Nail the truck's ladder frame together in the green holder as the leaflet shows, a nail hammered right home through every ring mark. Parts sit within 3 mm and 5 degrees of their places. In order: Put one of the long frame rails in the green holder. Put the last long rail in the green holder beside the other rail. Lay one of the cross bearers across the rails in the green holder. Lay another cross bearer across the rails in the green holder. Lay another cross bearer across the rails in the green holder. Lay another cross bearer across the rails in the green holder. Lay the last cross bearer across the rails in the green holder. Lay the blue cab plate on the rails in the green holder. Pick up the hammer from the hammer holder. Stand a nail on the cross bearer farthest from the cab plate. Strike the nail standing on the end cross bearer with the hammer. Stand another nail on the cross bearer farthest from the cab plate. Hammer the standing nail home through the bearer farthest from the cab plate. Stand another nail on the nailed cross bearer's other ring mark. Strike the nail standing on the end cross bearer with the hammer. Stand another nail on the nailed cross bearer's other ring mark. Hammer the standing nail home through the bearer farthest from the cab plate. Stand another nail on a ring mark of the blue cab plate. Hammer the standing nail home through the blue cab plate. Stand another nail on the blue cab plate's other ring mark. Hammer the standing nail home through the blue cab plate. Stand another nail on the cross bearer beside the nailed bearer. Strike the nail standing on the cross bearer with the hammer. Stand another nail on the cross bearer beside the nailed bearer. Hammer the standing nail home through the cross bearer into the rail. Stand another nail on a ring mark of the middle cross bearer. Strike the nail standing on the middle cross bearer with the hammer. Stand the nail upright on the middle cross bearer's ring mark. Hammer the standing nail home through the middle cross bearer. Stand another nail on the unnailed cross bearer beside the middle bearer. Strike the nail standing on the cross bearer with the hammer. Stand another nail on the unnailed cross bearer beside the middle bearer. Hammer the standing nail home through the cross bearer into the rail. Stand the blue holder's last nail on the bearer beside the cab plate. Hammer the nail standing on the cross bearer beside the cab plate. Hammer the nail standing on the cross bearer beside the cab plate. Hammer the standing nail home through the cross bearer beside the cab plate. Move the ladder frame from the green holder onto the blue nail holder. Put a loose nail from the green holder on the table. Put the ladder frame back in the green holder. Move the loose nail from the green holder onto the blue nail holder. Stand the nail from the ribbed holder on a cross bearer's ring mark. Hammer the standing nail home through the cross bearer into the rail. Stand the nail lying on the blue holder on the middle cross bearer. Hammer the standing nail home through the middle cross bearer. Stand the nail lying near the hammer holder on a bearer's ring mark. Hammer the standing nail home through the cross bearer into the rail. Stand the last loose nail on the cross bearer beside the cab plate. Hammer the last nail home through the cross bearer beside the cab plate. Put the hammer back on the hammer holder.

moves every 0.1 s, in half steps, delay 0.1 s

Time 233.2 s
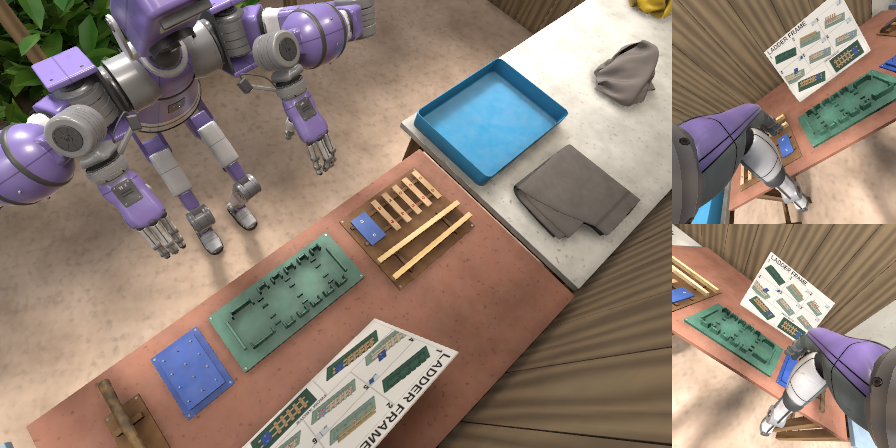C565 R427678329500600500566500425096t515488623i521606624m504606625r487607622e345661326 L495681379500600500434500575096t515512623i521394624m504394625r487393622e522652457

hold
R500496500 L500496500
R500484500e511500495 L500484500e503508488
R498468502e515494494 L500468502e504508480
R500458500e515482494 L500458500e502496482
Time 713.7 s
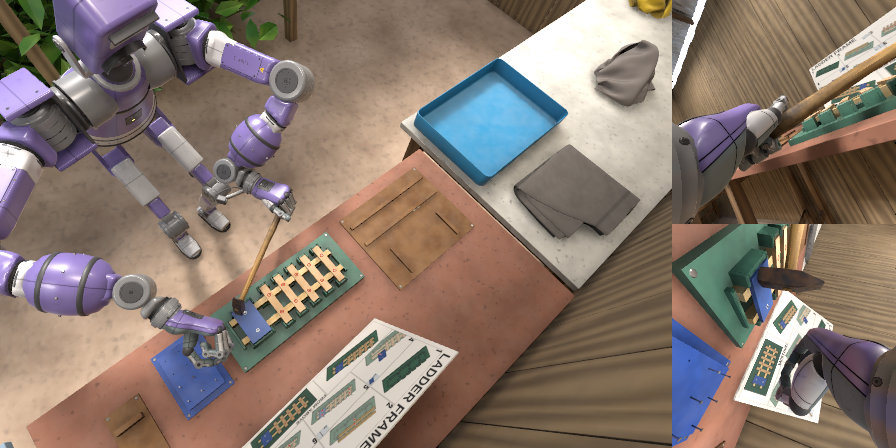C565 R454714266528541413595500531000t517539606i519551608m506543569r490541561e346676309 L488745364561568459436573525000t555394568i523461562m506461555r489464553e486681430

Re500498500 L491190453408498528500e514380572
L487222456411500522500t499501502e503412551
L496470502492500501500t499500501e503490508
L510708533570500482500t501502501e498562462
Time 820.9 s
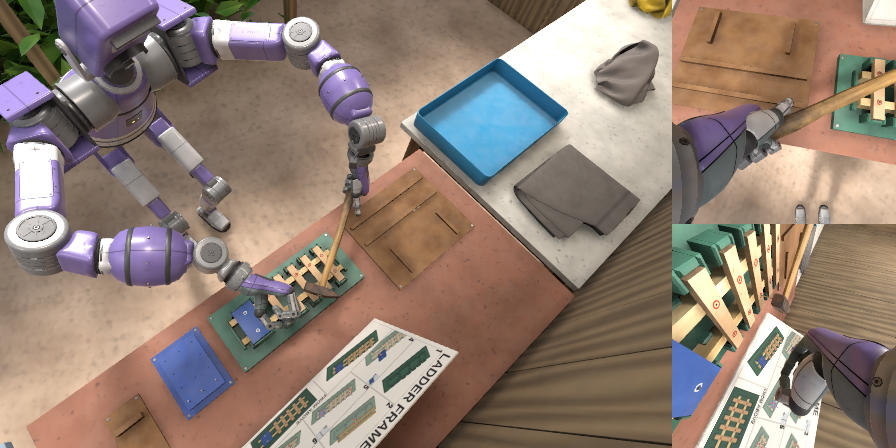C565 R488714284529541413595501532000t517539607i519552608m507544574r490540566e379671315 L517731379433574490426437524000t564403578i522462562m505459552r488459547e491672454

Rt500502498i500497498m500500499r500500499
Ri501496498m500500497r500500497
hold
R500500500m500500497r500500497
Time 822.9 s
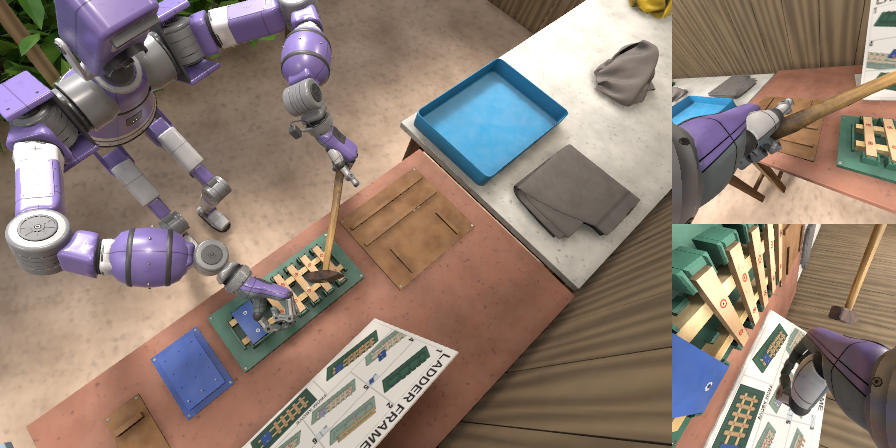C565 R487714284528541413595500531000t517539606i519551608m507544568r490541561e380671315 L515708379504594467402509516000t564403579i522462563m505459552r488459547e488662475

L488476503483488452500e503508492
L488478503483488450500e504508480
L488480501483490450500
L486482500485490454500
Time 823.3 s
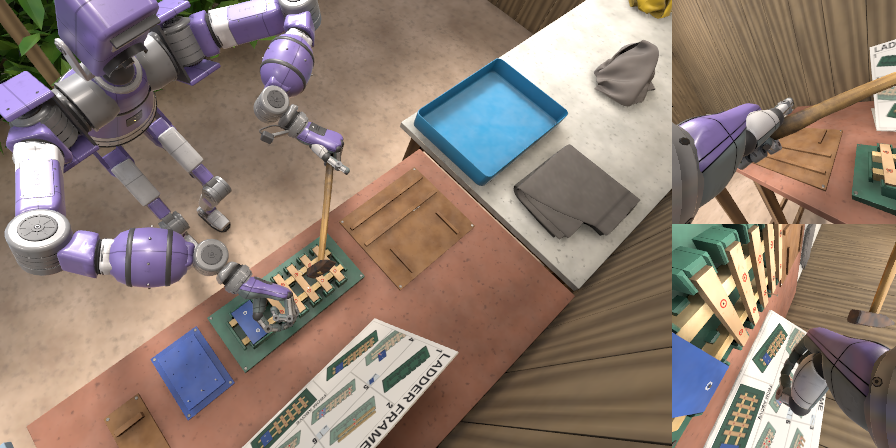C565 R487714284528541413595500531000t517539606i519551608m507544568r490541561e380671315 L513702379541582460411546505000t565404579i522462562m505459552r488459547e489663472

L488484501484490458500
L492486501488492466500
L494468495482494478500e501498476
L497358475443494492500e491464491
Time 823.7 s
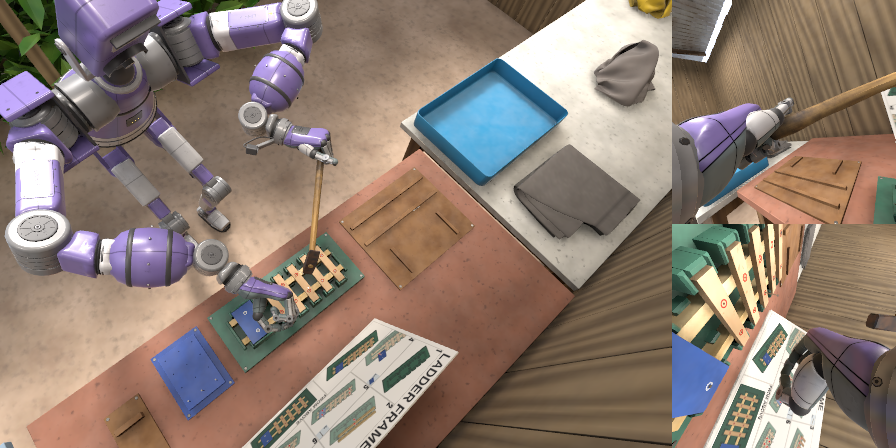C565 R487714284528541413595500531000t517539606i519551608m507544568r490541561e380671315 L512698379564564458428569496000t565404579i522463562m505459552r488459547e490664465

L496280463417498503500e484450496
Rt500501499 L497448494478500502500e498492504
L502694532565500495500e513546489
L508824551612500492500e521584456
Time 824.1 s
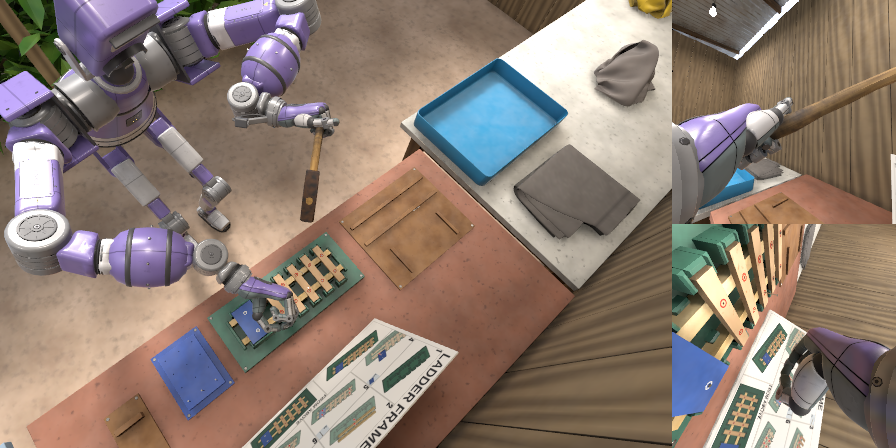C565 R487714284528541413595500531000t517539606i519551608m507544568r490541561e380671315 L511681376566552446430568480000t564403578i522463562m505459552r488459547e489663465

L503794551603502493500e513582433
L497556512518500500500e505518490
L495338475439500507500e493458547
Rt500502499 L497390475439500507500e497478528
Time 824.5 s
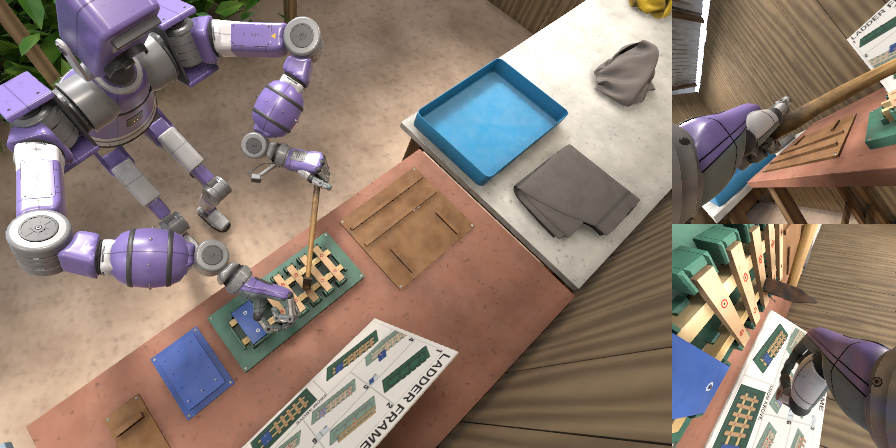C565 R487714284528541413595500531000t517539606i520551608m507544568r490541561e380671315 L512716382568567471432573509000t564403578i522464562m505459552r488459547e491668462

L497540492t499501501
L502590498496500502500t501503503
L502536498
hold
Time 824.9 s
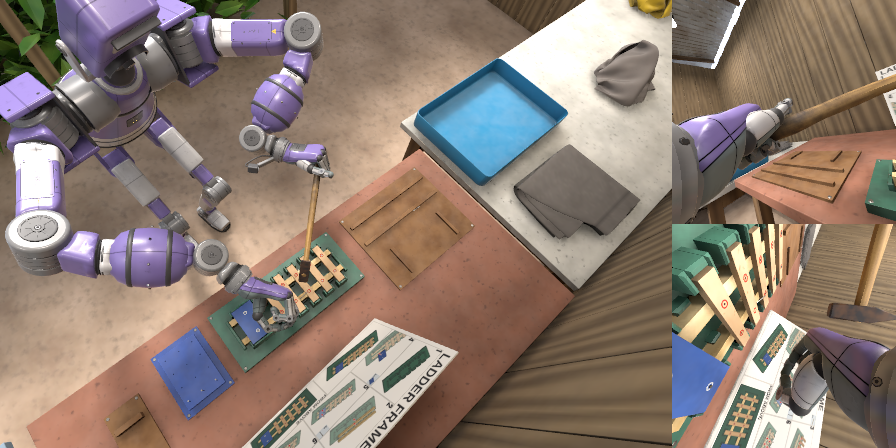C565 R488714284528541413595500531000t517539606i520551608m507544568r490541561e380671315 L512716379567561458431572495000t563403579i522463562m505459552r488459547e492674460

hold
R504500504508506499500 L512498501500504516500
R505500509517512496500t501500500i500501500m500500501r500500501 L524496503504506533500
R507498513523516494500t500496500i499506500m500500502r500499503e508500505 L535494508507508545500e491468563
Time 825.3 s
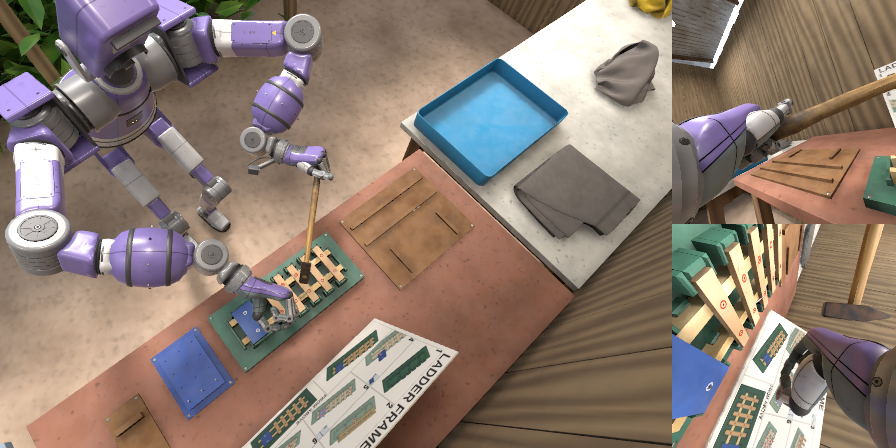C565 R488714285526544414596498528000t517539606i520551608m507544568r490541561e381671315 L513716379562567458426567498000t563404579i522463562m505459552r488459548e491672464

R506500515529520493500t500494501i499509500r500499505e515496508 L540494506510512553500
R507500513531522493500i499508500m500500502 L542492505510514557500
R506500515529522493500m500500502 L542494505510514559500
R507500513529522493500m500500504 L544494505508514557500
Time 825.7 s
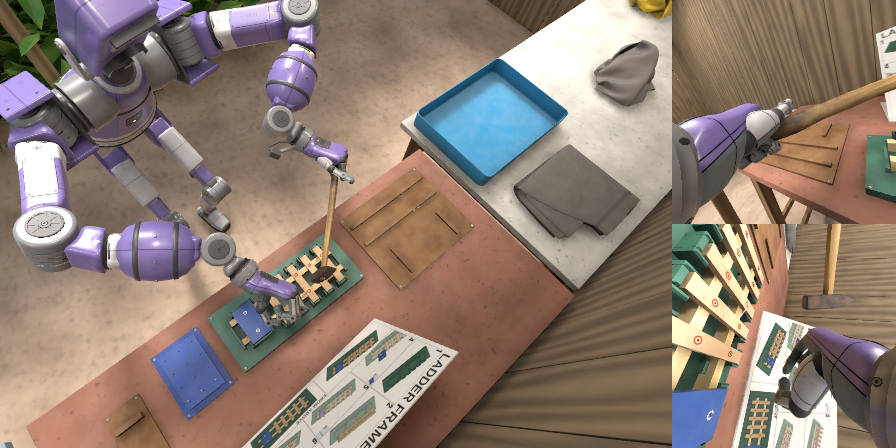C565 R489715288516560422599490513003t517534606i518560608m507544571r490540565e384670317 L521716381528588463406534509000t563404579i522463562m505459552r488459547e489666475

R506500515531522493500 L546494505508514559500
R506500515531520493500 L546496505510514557500
R507500513529520493500 L546496503510512557500
R507500511529522493500 L542498501508512555500
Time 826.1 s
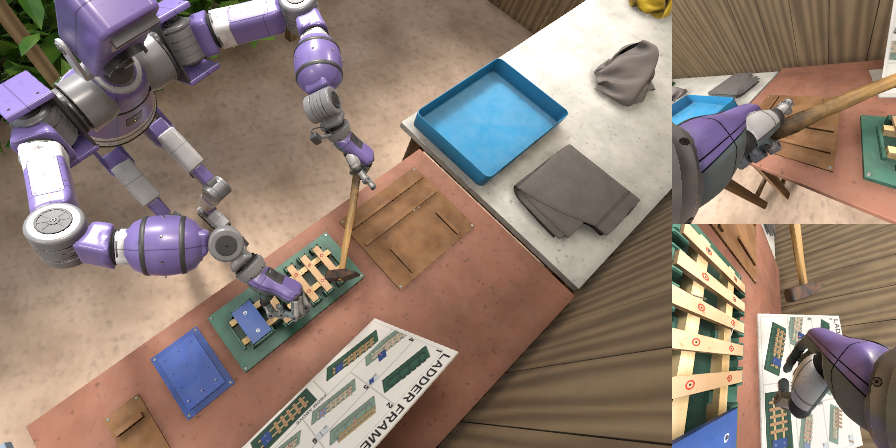C565 R490715291508576436598484494004t517533607i518561608m507544574r490540566e388671319 L529716382485595472402491520000t563404579i522462562m505459552r488459547e489664471

R507500511529520493500 L540498500506512553500
R505500511523518494500 L534500502505510545500
R503500508519514494500 L528500503502508532500
R503500508517512496500 L526500503503506528500
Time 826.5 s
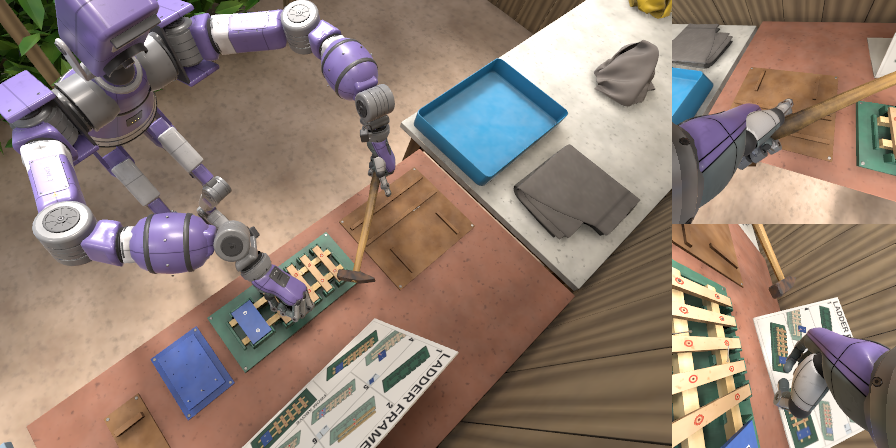C565 R491716294504587450596483476004t517533607i518561608m507544574r490540566e391671320 L536716383450585481414455525000t563404579i522462563m505459552r488459547e491667455

R503500506517512496500 L524498501503504525500
R503500506515510496500 L520500498500504516500
R501500506512510497500 L508500501499502510500e468526388
R501500506512508497500 L500498502497502506500e474516425
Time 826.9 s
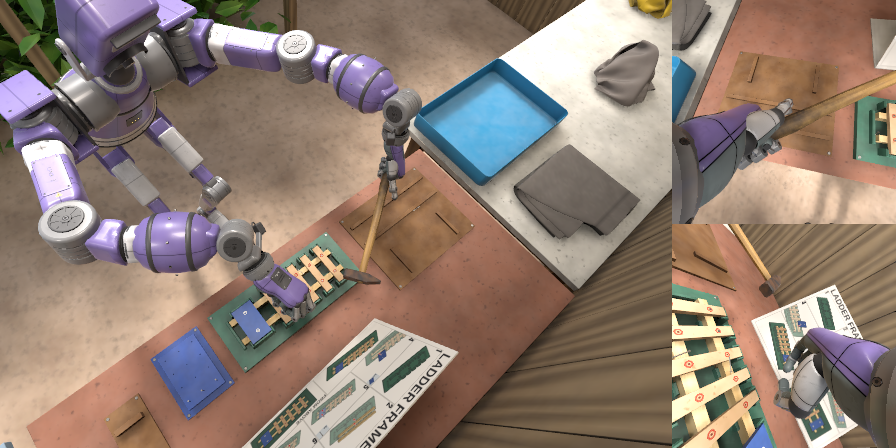C565 R491716296503592461593483466004t517533607i518561608m507544574r490540566e392672321 L539716383437577486423441526000t563404579i522462563m505459552r488459547e486672431

R502500504513508495500 Lt501501501e491508475
R500500502508506497500
R500498502
L502498500
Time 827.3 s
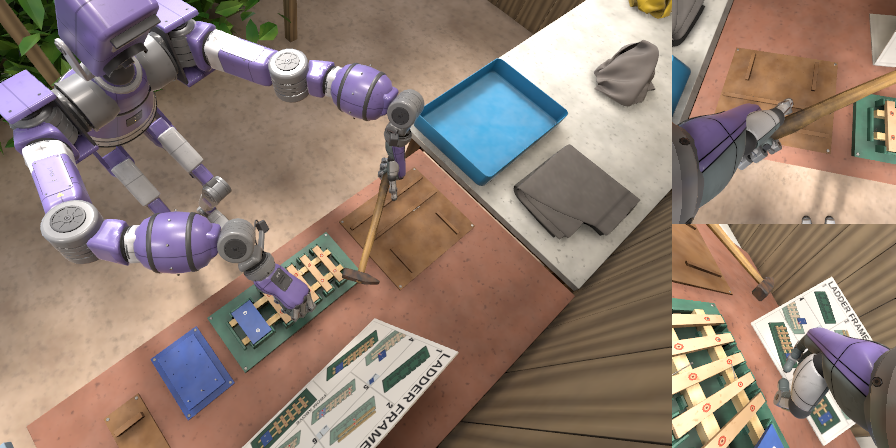C565 R492716297503595468590484460004t517533607i518561608m507544574r490540566e393672321 L539716383435575487425440526000t564404579i522462563m505459552r488459547e484673427

Le503502506
Le507500513
Le506498515
Le506498515
L500498500
